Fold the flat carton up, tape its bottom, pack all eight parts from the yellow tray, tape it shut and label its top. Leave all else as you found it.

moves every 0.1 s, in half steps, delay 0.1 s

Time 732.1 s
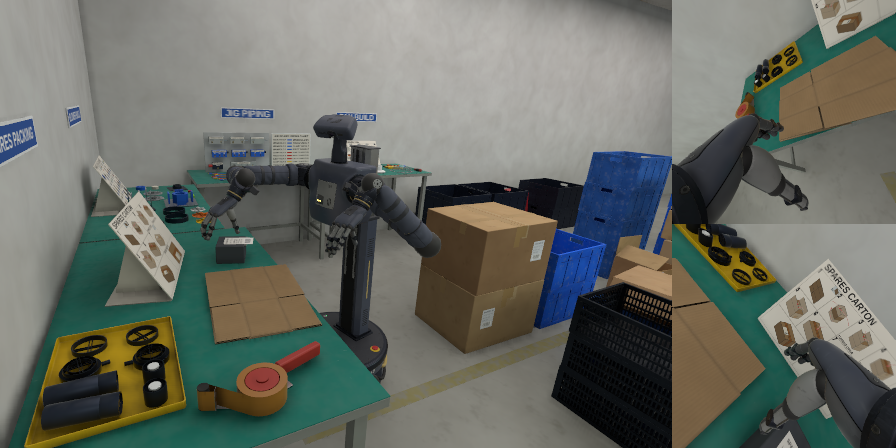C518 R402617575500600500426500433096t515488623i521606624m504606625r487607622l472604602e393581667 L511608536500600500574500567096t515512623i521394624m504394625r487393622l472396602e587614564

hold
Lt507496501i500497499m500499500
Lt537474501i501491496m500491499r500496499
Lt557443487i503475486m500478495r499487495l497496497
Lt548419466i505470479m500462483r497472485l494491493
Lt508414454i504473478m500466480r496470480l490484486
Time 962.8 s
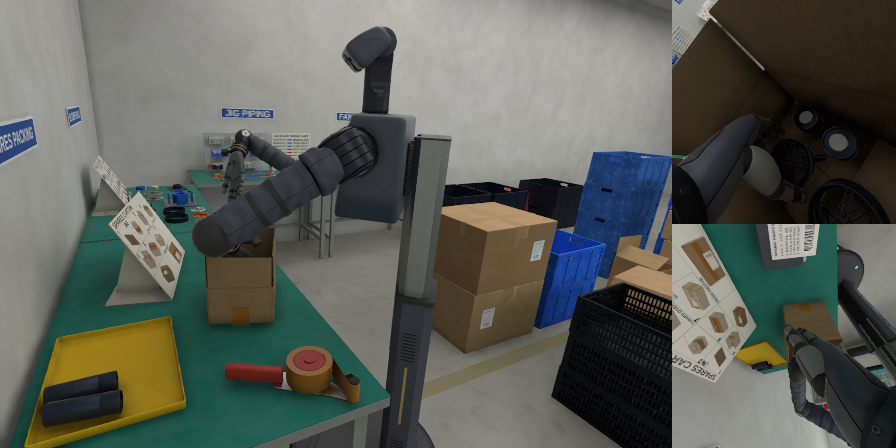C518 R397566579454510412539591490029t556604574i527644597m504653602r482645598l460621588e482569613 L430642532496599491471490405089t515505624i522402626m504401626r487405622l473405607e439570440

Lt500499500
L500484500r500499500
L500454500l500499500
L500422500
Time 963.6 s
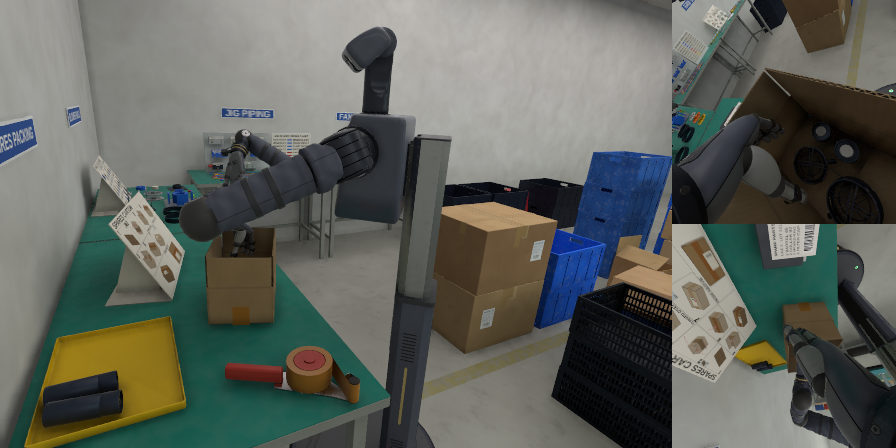C518 R397566579454510412539591490029t556604574i527644597m504653602r482645598l460621588e482569613 L430620532495599491471490405091t515506624i521401626m504400626r487400622l473402606e435560437

L491388481500500497500
L479410457506494495500
L458444427516486493500
L446474402519480491500
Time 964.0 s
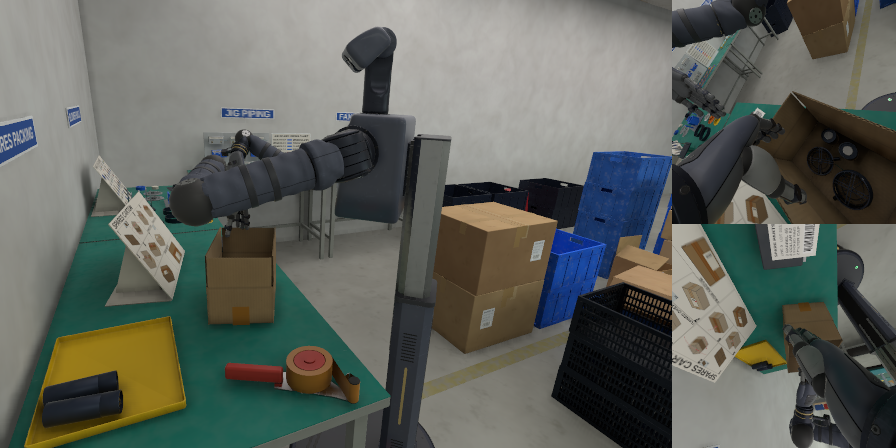C518 R398566580454510412539591490029t556604574i527644597m504653602r482645598l460621588e482569613 L427594525498600495474494404091t515506624i521401626m504400626r487400622l473402606e433549430

L441496391517476489500
L441510391513474488500e559488414
L444518394506476489500e553486431
L445524395502476490500e545488446
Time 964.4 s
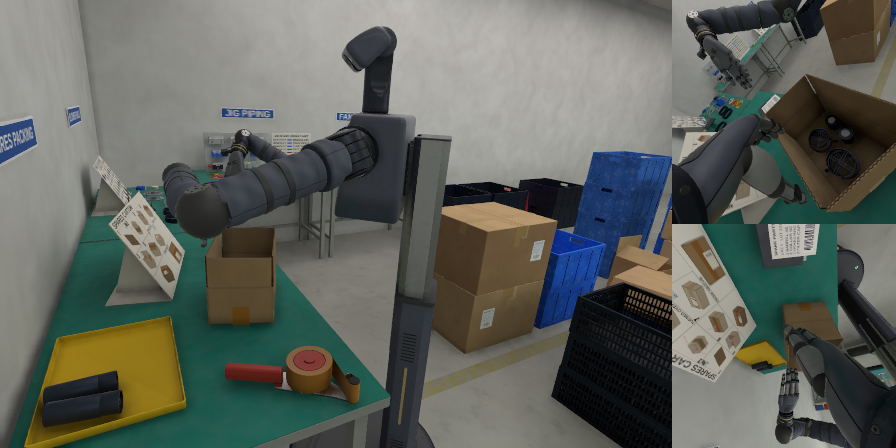C518 R397566579454510412539591490029t556604574i527644597m504653602r482645598l460621588e482569613 L414593502505600507492508401091t515506624i521401626m504400626r487400622l473402606e446547409

L449530394497478491500e539488457
L451532392493478493500
L452536394489480494500
L455542397487482495500
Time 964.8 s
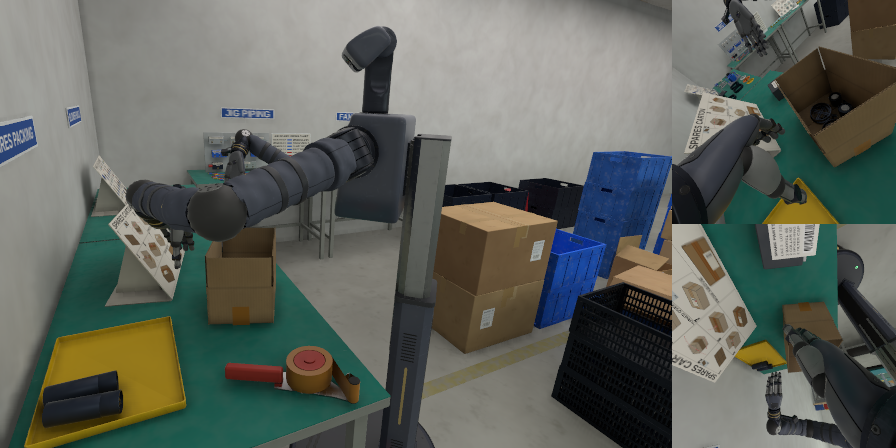C518 R397566579454510412539591490029t556604574i527644597m504653602r482645598l460621588e482568614 L403600478511599506510505401091t515506624i521401626m504400626r487400622l473402606e455545399

L455544400486482497500
L456546398482482498500
L458548400480484499500
L460550400479486501500e493500504
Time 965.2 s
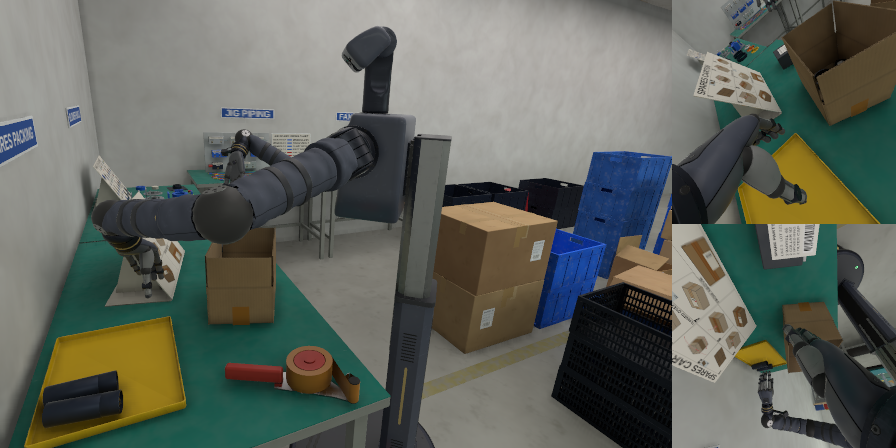C518 R397566579454510412539591490029t556604574i527644597m504653602r482645598l460621588e482569613 L394609458513599498522495403091t515506624i521401626m504400626r487400622l473402606e458545397

L462550401476486501500
L460552403474486502500
L462554404474488505500
L463556403473492506500
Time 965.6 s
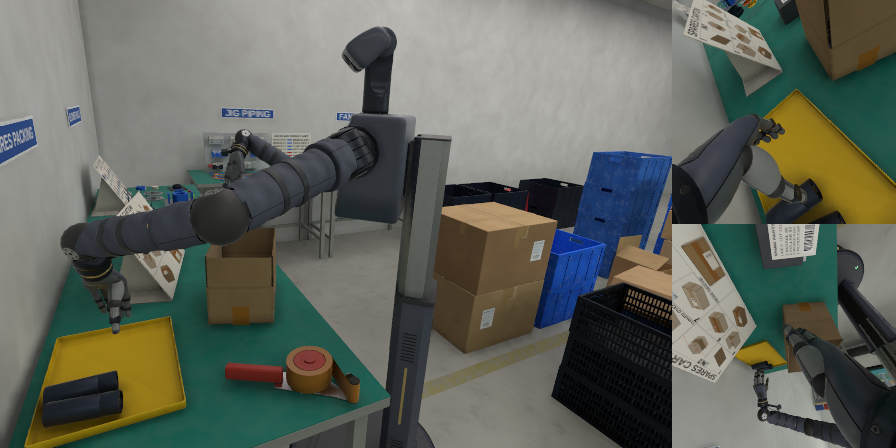C518 R397566579454510412539591490029t556604574i527644597m504653602r482645598l460621588e482569614 L385622432514597480534477409091t515506624i521401626m504400626r487400622l473402606e456546398

L463558403471492508500
L472544427479494506500
L488520467489498503500
hold
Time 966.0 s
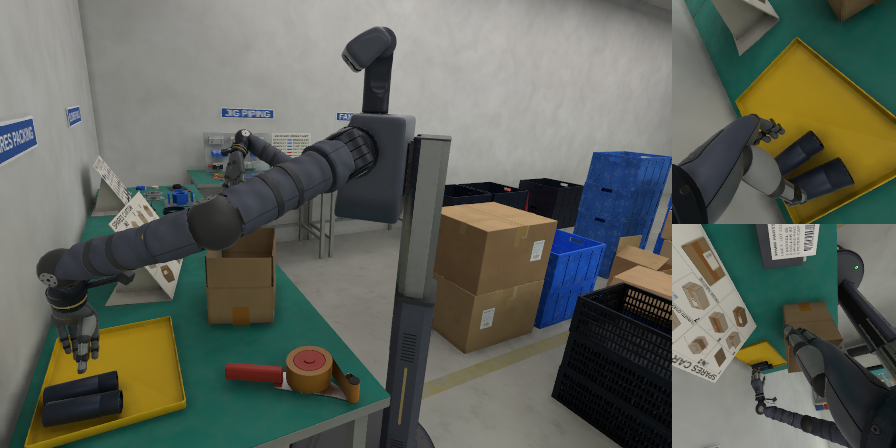C518 R397566579454510412539591490029t556604574i527644597m504653602r482645598l460621588e482569614 L378632413512593465539463416091t515506624i521401626m504400626r487400622l473402606e452550403

hold
hold
hold
L499510501499498501500t500491500i500507500m500508500r500507500l500508503
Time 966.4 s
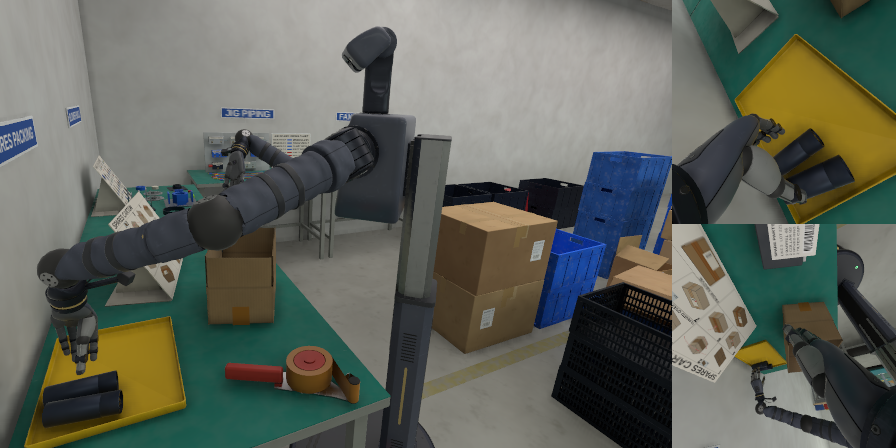C518 R398566579454510412539591490029t556604574i527644597m504653602r482645598l460621588e482569614 L378632413512593464539462416091t515506624i521401626m504400626r487400622l473402606e452550403

L497518503t500487500i500511500m500512500r500511500l500510504
L497522503500498500500t500488500i500510500m500512500r500511500l500505502
L497520503501496501500t500497500i500501500m500501500r500505500
L496520504500496500500t500482499i500509500m500505499r500504500l499500500
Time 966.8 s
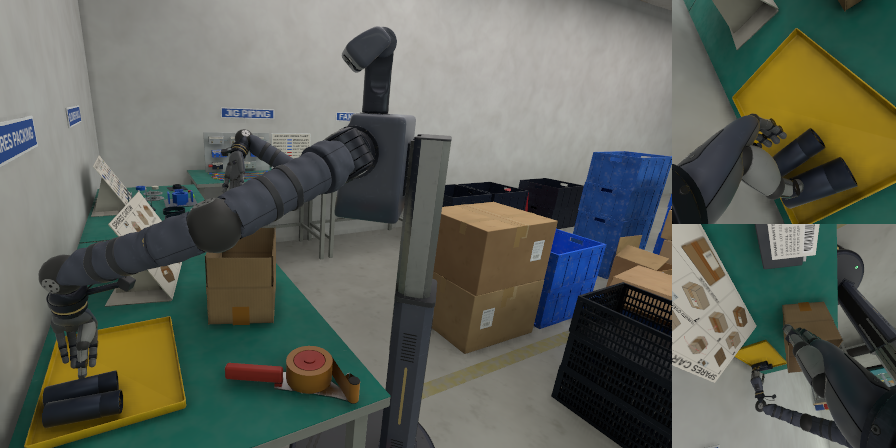C518 R397566579454510412539591490029t556604574i527644597m504653602r482645598l460621588e482569614 L377636413512592464541462417066t515493624i521412626m504413626r487412622l473411609e451552405

L497522503500496500500t500498500i500499500m500501500
L497526503t501485499i500507500m500507500
L498530504500498500500t500507500i500499499m500501500e488510517
L499538501
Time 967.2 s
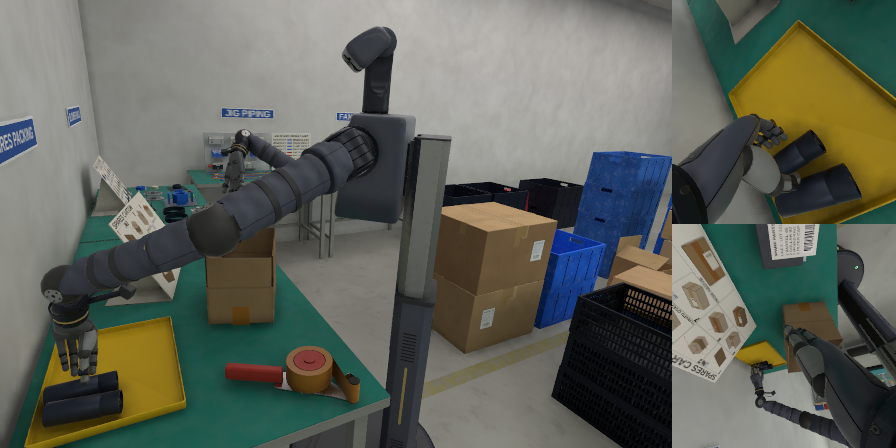C518 R397566579454510412539591490029t556604574i527644597m504653602r482645598l460621588e482569614 L377642414513593465543463418051t516482624i521416626m504416625r487414622l472412609e450555408

L500542500m500498500
L500528500
L500508500
Li500498501
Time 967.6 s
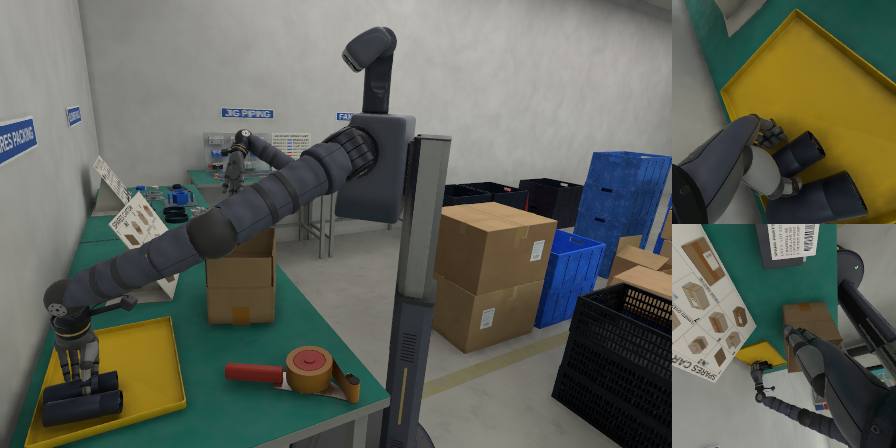C518 R398566579454510412539591490029t556604574i527644597m504653602r482645598l460621588e482569614 L376648414513593465544463418061t515491624i521416625m504415625r487414622l472412609e448559412

hold
Lt500495500i500505501m500504500r500504500l500503500
Li500505500m500505500r500505500l500504500
L503506497t500495500m500505500r500505500l500504500
